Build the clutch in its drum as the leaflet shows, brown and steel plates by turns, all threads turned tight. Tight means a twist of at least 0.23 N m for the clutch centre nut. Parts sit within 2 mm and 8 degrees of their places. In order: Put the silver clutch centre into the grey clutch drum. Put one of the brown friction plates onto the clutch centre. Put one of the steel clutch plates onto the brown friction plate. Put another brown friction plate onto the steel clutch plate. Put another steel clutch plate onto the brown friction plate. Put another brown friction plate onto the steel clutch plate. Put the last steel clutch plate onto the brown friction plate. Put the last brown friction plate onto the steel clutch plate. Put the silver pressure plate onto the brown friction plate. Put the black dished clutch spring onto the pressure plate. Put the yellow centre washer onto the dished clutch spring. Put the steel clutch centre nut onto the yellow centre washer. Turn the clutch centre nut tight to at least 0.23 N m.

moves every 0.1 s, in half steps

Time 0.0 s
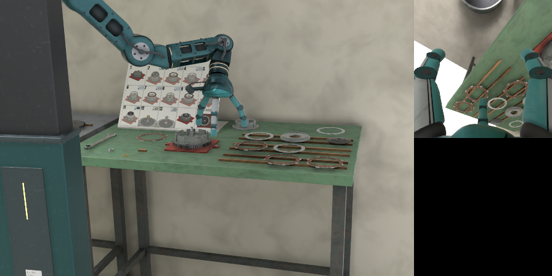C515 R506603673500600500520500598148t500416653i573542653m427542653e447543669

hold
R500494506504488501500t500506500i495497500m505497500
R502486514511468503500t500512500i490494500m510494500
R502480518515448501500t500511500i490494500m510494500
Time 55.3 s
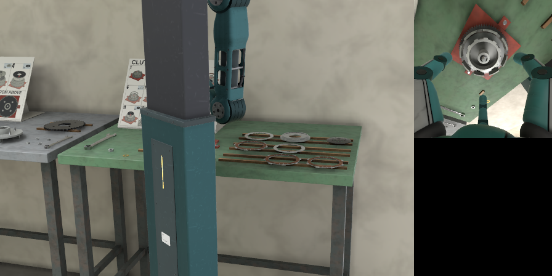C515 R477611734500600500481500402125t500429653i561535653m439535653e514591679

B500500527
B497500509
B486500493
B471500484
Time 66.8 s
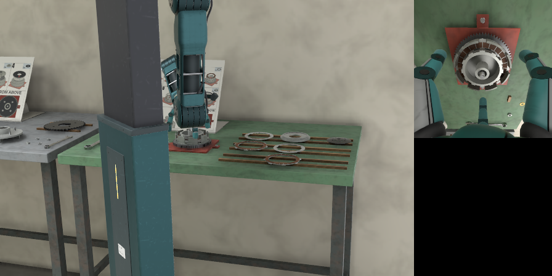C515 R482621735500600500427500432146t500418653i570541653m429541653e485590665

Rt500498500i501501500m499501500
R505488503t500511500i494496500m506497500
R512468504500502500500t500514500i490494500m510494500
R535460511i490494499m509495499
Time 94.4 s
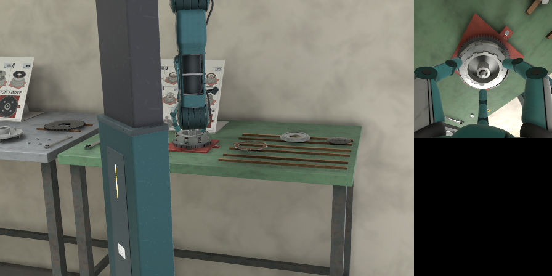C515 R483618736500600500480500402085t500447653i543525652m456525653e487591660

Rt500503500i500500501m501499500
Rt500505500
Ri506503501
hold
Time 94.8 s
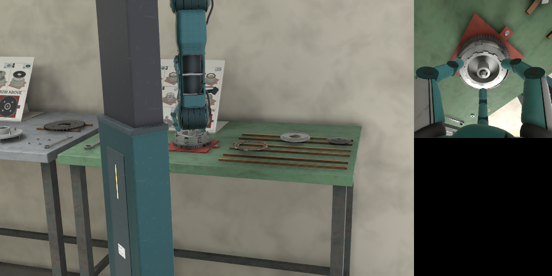C515 R483618736500600500480500402080t500451652i542524653m459524652e487591660

hold
hold
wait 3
R500508500
R500516500
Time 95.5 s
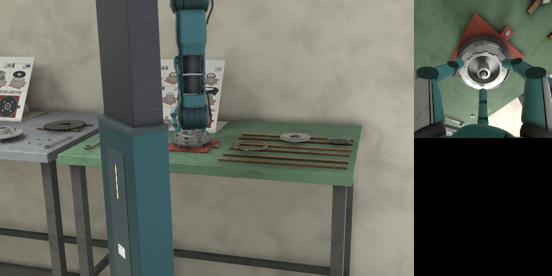C515 R483619736500600500480500402081t500451652i543525653m458524653e487591660

R499516498
R500510500
R500510500
R502512499m499501501
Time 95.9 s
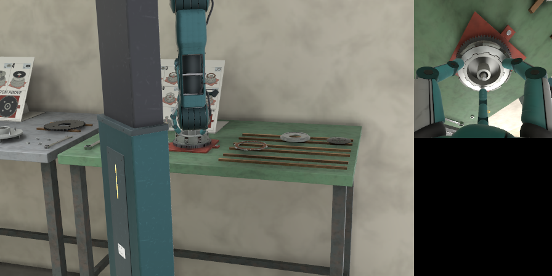C515 R483620736499600500480500402081t500451652i543525653m458524652e487591659

R502512499499496498500
R500510500499490498500
R501510497499488498500
R501510497499490496500m498501502
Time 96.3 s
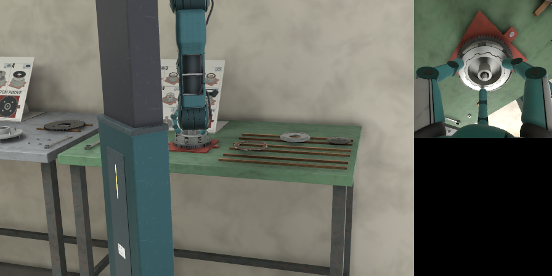C515 R483621736498600500486500401081t500451652i543525653m458524652e487591659

R503510495499498496500
R503510495499508496500m498501502
R501510496499514496500
R501510497499514496500m497501502
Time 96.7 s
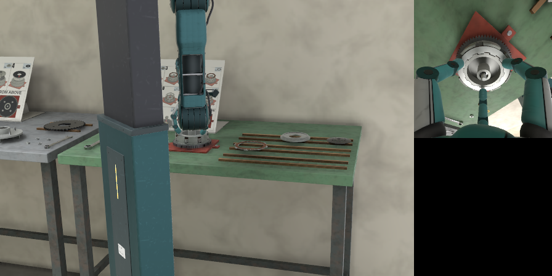C515 R483620736498600500480500402081t500451652i543525653m458524652e487591659

R500510500499514496500
R498510501501512496500
R499504503501508496500
R500496500
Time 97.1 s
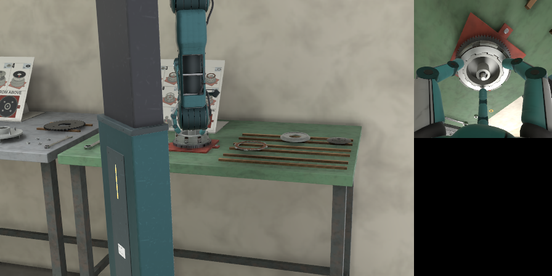C515 R483620735499600500474500404082t500451652i543525653m457525653e487591659

R500486500m497502501
R498478501
R500482500m501499499
hold
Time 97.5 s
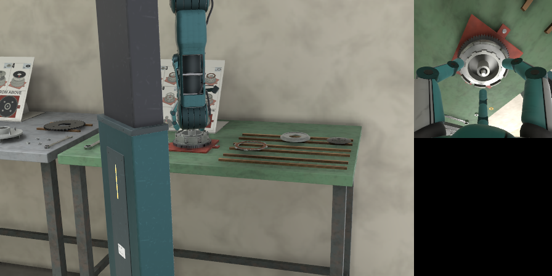C515 R483617735500600500473500404083t500451652i543525653m456525653e486591661

Rm502499499
hold
R503498501500502500500t500497500i502501500m498501500
R520488496500510500500t500491500i507504500m493504500
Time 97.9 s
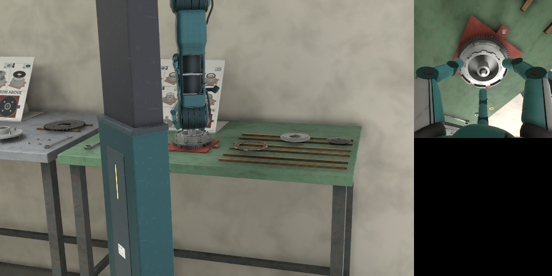C515 R484616735500600500472500404084t500449652i544525653m456525653e486591661

R543476490500518500500t500486500i512507500m488507500
R577480483500528500500t500484500i515509500m485509500
R606488476500538500500t500486500i513508500m487507500
R621496471500544500500m492505499
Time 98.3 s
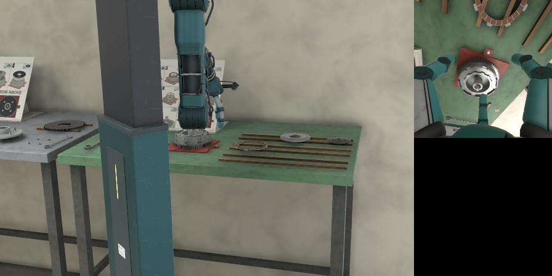C515 R503612731499600500450500414121t500431653i560534653m440534653e488591661

R625500471497544499500
R622504473497542499500
R614510475499542498500
R590526479499536498500
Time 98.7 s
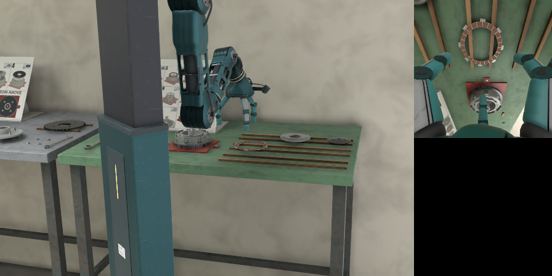C515 R528614725499600500425499434126t500429653i562536653m438536652e490590662

R563540486499526498500
R534544493499514496500
R510540499
R500524500
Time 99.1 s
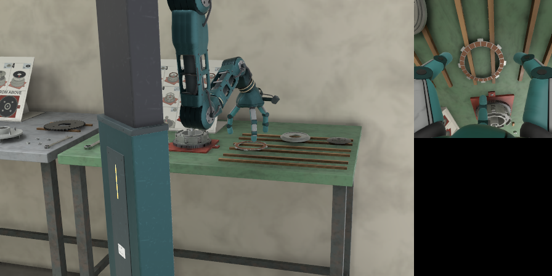C515 R534623724500600499420499441126t500429653i562536653m438536652e490590661

hold
hold
R500500500
R500504500
R499524504502496499500
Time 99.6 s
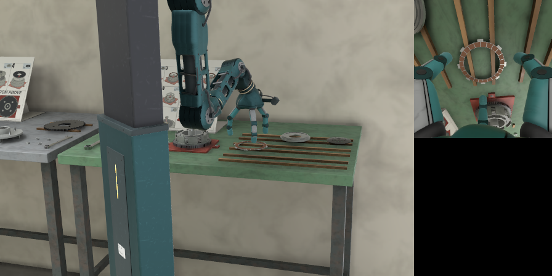C515 R534623724500600499420500440126t500429653i562536653m438536652e490591660

R500546506502492499500
R501548504500492500500
R501538502
R500522500
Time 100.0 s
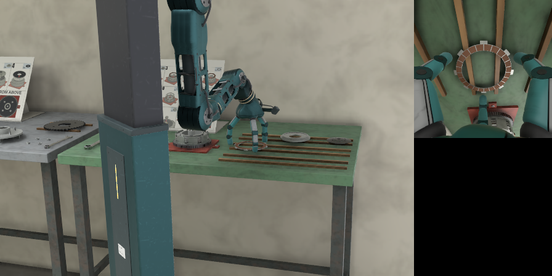C515 R534633725500600499423500437126t500429653i562536653m438536652e489591658

Rt500504500i499499500m503498500
Rt500509500i493496500m508495500
Rt500512500i490494500m511493500
Ri490494500m511493501
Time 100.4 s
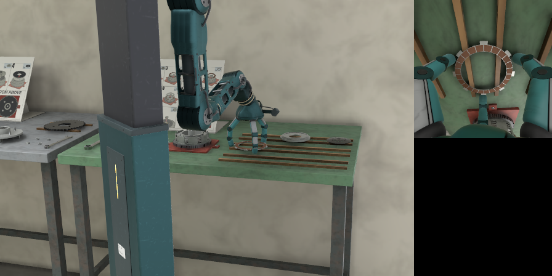C515 R534633725500600500423500437114t500436652i558533652m443533652e488591658

R500504500t500506500i491495500m506497501
Rt500494501i498499501
Rt500498501i493496501m509495501
R500504500500500500500t500503501i489494501m513493501
